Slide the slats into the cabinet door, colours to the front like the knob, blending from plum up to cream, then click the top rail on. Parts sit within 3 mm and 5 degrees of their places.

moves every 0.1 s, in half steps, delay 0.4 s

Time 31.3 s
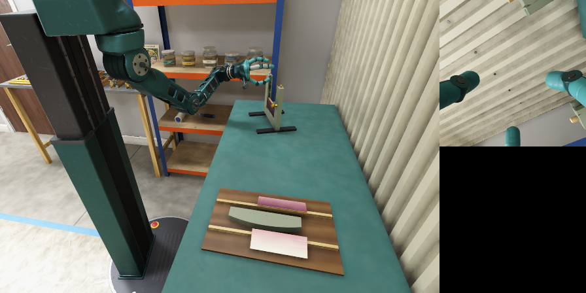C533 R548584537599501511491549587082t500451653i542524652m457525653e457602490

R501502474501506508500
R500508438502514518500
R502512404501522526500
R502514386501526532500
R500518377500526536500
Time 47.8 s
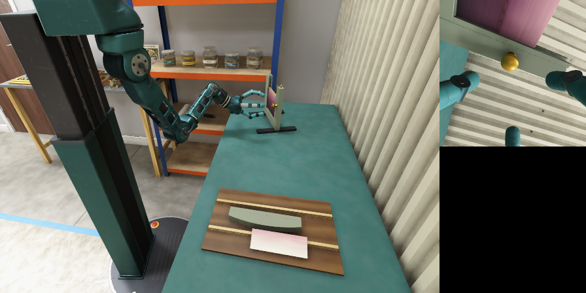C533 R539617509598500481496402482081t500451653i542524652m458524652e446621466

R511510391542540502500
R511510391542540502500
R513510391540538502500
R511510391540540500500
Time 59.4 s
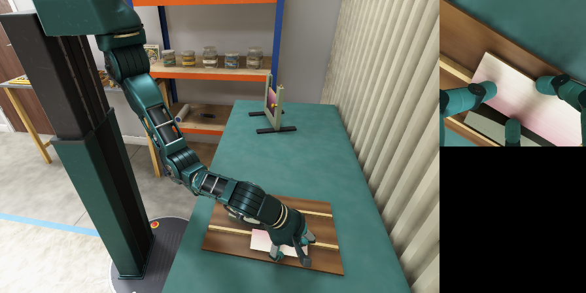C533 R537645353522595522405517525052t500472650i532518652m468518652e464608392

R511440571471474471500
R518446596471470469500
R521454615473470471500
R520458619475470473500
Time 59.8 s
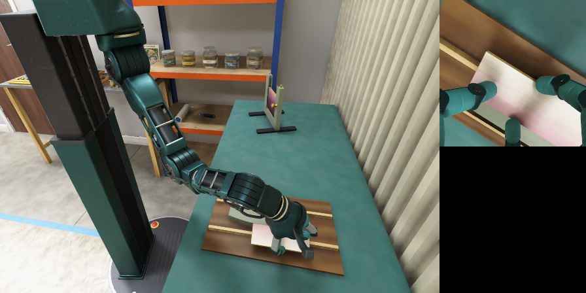C533 R537637354526595518405523520052t500472650i532518652m468518652e463610395

R518462620477472474500
R514462622479472474500
R512464624481472474500
R512462622480474476500
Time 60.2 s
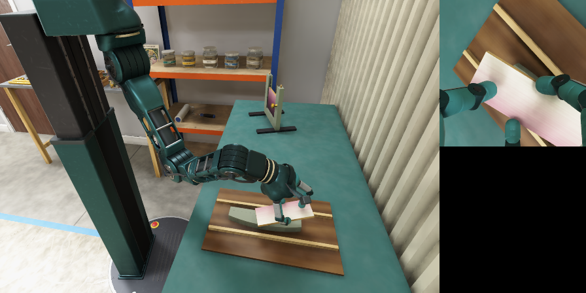C533 R541626374544590505411544494052t500472650i532518652m468518652e458619408

R510462620480474476500
R508462621479474474500
R506464621481474474500
R504462621481472474500
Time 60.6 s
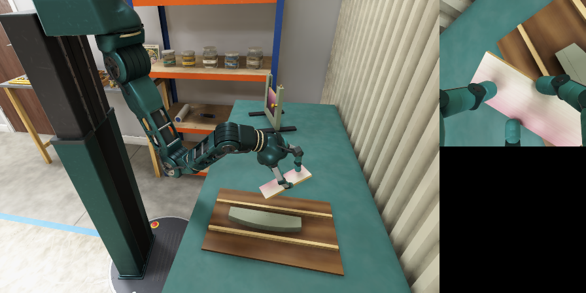C533 R545618399559581502424557469052t500472650i532518652m468518652e453624420

R502462621481472474500
R502462621481474474500
R500464621483474474500
R498464620483474474500
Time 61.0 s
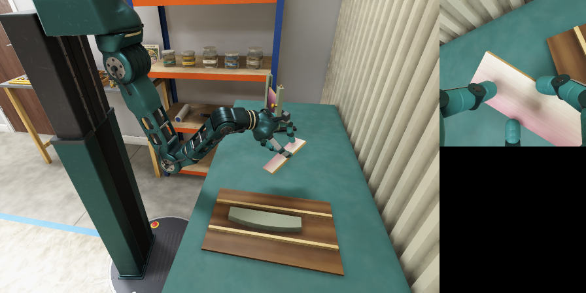C533 R546609424572569502442562448052t500472650i532518652m468518652e448626429

R496464620483474474500
R494464622481476472500
R494464622481476472500
R494466622481476472500
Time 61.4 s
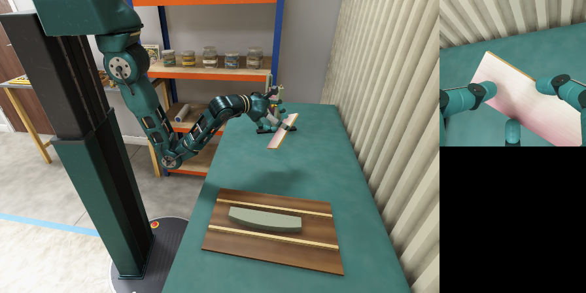C533 R547601450583555508465562430052t500472650i532518652m468518652e446627435

R496468622483476472500
R494470622483478474500
R496472622481480474500
R498474622479482472500
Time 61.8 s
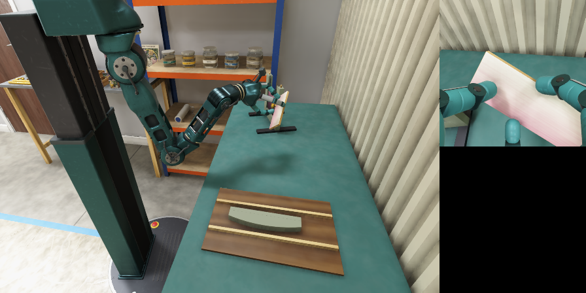C533 R546594475590540516490556418051t500472650i532518652m468518652e447627441

R502478623479482472500
R503480625479482474500
R508486623479484474500
R512492620477488474500
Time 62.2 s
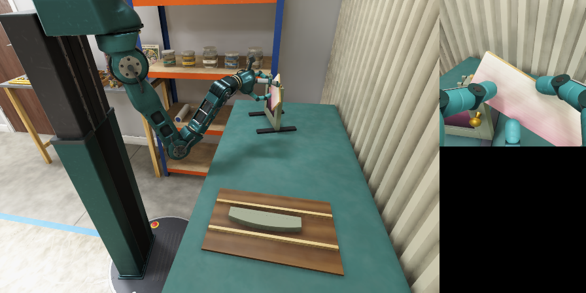C533 R545587501594525525512544411051t500472650i532518652m468518652e451625449

R517502608475490473500
R519510590474492475500
R522520561478494480500
R521524532482498484500
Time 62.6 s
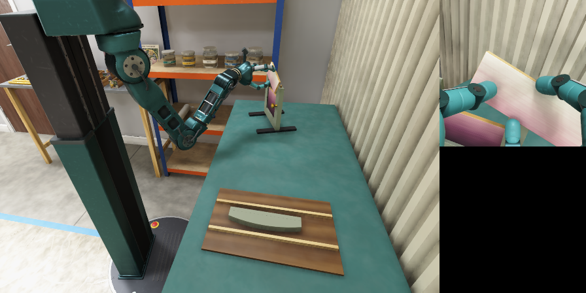C533 R546583527594511532529525408051t500472650i532518652m468518652e456620460

R513518511489500491500
R504508502496500496500
hold
hold
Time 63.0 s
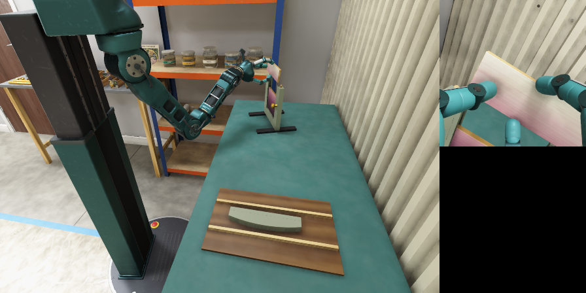C533 R550585543594501535535504406051t500472650i532518652m468518652e460616466

hold
hold
hold
hold
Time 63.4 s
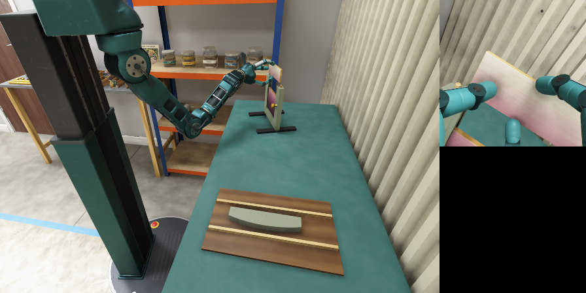C533 R551587544594499535535500406051t500472650i532518652m468518652e460616466

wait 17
R502504500
R506508501500504502500
R506510501
R504510502500504500500
R502512502
R502512500502502500500
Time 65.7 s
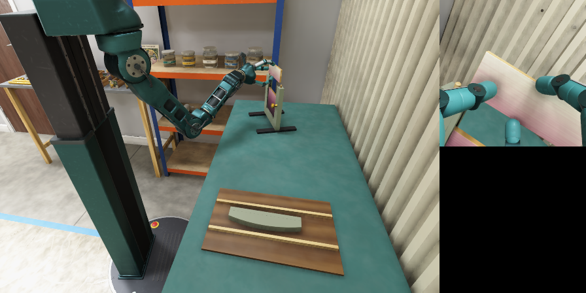C533 R552588544594499534534500406051t500472650i532518652m468518652e460616466

R500512498
R500512498
R500512500
R500512500
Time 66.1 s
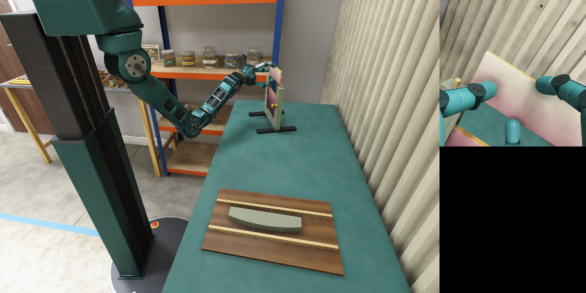C533 R552590545595499532532501405051t500472650i532518652m468518652e459616467

R500510500
hold
hold
hold
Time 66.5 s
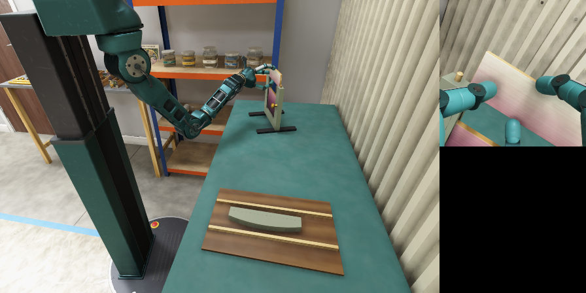C533 R552592544595499532532501405051t500472650i532518652m468518652e459616466

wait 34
R500514500
R500528500
R500536500
R500532500
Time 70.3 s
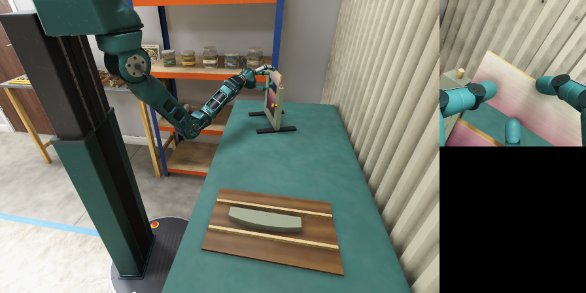C533 R552593544595499532532501405051t500472650i532518652m468518652e459616466

R500528498
R498522498
R500512498t500495501i493496498m507496498
R500504500t500486502i503501500m497502500
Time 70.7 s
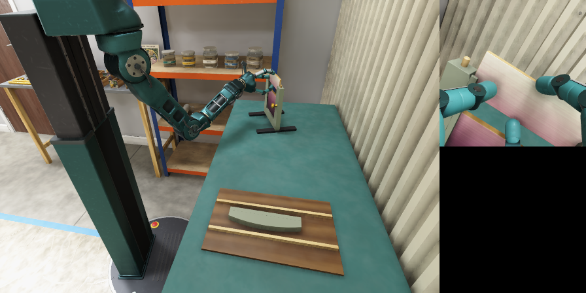C533 R552599545595499532532501405051t500472650i532518652m468518652e457617465

Rt500481502i509505500m490506500
Rt500484501i511506500m489506500
Rm489506500
Rm493504500
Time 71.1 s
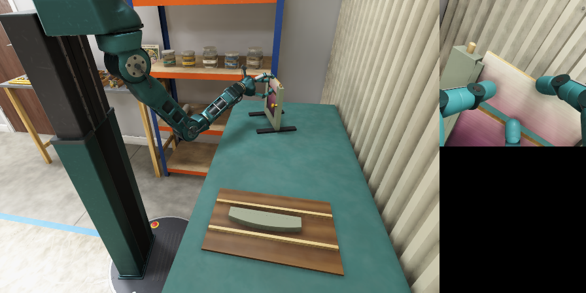C533 R552603544595499532532501405055t500467651i532518652m468518652e457618464

Ri501501500m493504500
hold
R500504500
hold
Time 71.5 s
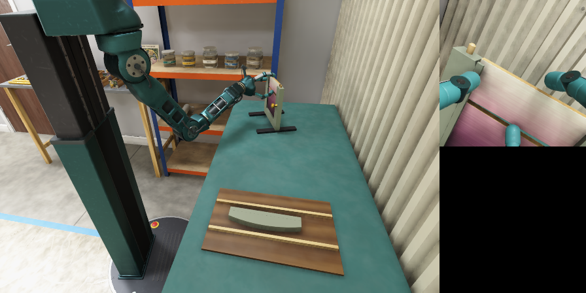C533 R552602544595499532532501405080t500451652i542524652m459523652e457618464

R498504500
R494504499m494504500
R488502499
R484498498m495503501
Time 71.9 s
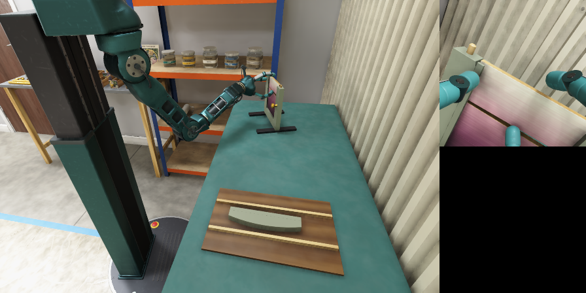C533 R552602544595499532532501405081t500451652i542524652m459524652e457618464

R480496498m501499500
R476494498m504498500
R476492498m505497500
R480494498
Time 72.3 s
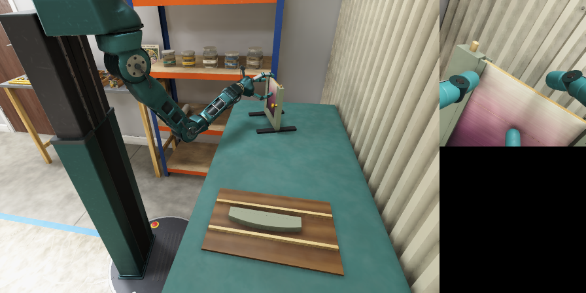C533 R550603544595499532532501405085t500451652i542524652m453527652e455619464

hold
hold
R500500500
hold
